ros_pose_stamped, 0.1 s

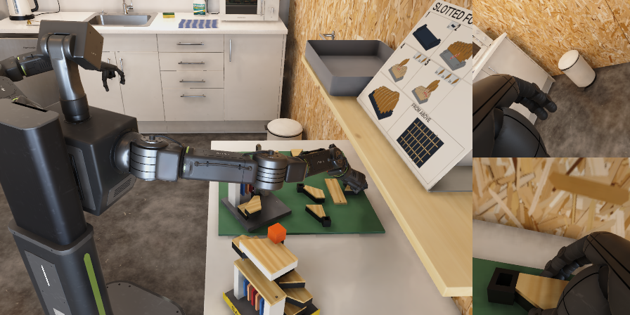R 590 -666 778, 44 9 -89, 20 -98 0, 27, tips 13 18 104, 20 56 105, 6 59 105, -8 34 50, -18 33 45. L 523 319 1001, 14 -4 -99, -96 25 -14, 60, tips 13 -3 105, 20 -75 105, 5 -76 105, -9 -33 56, -18 -32 50. Base. Camera -560 -761 1561, 76 37 -53, 44 -90 1
right_pose: {position: {x: 0.5897, y: -0.6658, z: 0.7779}, orientation: {x: -0.968, y: -0.098, z: -0.232, w: 0.022}}
right_gripper: {position: 0.0267}
right_thumb: {thumb_x: 0.0128, thumb_y: 0.0181, thumb_z: 0.1042}
right_index: {index_x: 0.0199, index_y: 0.0555, index_z: 0.1051}
right_middle: {middle_x: 0.0058, middle_y: 0.0592, middle_z: 0.1050}
right_ring: {ring_x: -0.0082, ring_y: 0.0337, ring_z: 0.0497}
right_little: {little_x: -0.0178, little_y: 0.0334, little_z: 0.0450}
left_pose: {position: {x: 0.5227, y: 0.3188, z: 1.0007}, orientation: {x: -0.608, y: 0.791, z: -0.056, w: 0.043}}
left_gripper: {position: 0.0603}
left_thumb: {thumb_x: 0.0129, thumb_y: -0.0025, thumb_z: 0.1047}
left_index: {index_x: 0.0198, index_y: -0.0751, index_z: 0.1053}
left_middle: {middle_x: 0.0049, middle_y: -0.0757, middle_z: 0.1055}
left_ring: {ring_x: -0.0086, ring_y: -0.0335, ring_z: 0.0555}
left_little: {little_x: -0.0181, little_y: -0.0325, little_z: 0.0497}
base: {forward: 0.0000, left: 0.0000, turn_left: 0.000}

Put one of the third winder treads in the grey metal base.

right_pose: {position: {x: 0.5896, y: -0.6654, z: 0.7833}, orientation: {x: -0.968, y: -0.098, z: -0.232, w: 0.022}}
right_gripper: {position: 0.0121}
right_thumb: {thumb_x: 0.0139, thumb_y: 0.0351, thumb_z: 0.1002}
right_index: {index_x: 0.0188, index_y: 0.0475, index_z: 0.1030}
right_middle: {middle_x: 0.0052, middle_y: 0.0514, middle_z: 0.1024}
right_ring: {ring_x: -0.0083, ring_y: 0.0347, ring_z: 0.0479}
right_little: {little_x: -0.0177, little_y: 0.0338, little_z: 0.0434}
left_pose: {position: {x: 0.5227, y: 0.3190, z: 1.0007}, orientation: {x: -0.608, y: 0.791, z: -0.057, w: 0.043}}
left_gripper: {position: 0.0606}
left_thumb: {thumb_x: 0.0130, thumb_y: -0.0026, thumb_z: 0.1047}
left_index: {index_x: 0.0198, index_y: -0.0753, index_z: 0.1053}
left_middle: {middle_x: 0.0049, middle_y: -0.0758, middle_z: 0.1055}
left_ring: {ring_x: -0.0087, ring_y: -0.0334, ring_z: 0.0555}
left_little: {little_x: -0.0174, little_y: -0.0327, little_z: 0.0490}
